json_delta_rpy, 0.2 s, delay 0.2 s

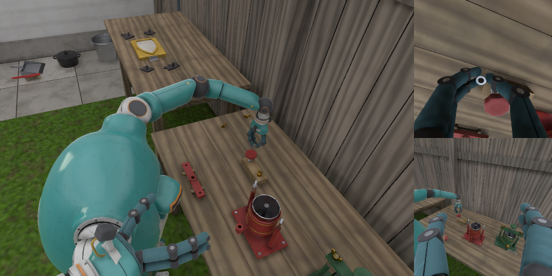R 185 -252 1337, 77 63 -10, 64 -74 21, 126, tips 0 -75 146, 12 74 147, -12 74 147. L 563 425 836, 0 0 -100, 58 -82 0, 7, tips 0 12 146, 12 -11 147, -12 -12 147. Base. Camera 205 -512 1794, 9 71 -70, 100 -8 5

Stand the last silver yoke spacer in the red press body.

{"left": {"position": {"x": -1.7, "y": -43.4, "z": 35.9}, "rotation": {"roll": 0.2, "pitch": -0.4, "yaw": 6.0}, "grip": 0.00, "thumb": {"thumb_x": 0.0, "thumb_y": -2.6, "thumb_z": -1.9}, "index": {"index_x": 0.0, "index_y": 2.4, "index_z": -1.1}, "middle": {"middle_x": 0.0, "middle_y": 1.0, "middle_z": -1.0}}}
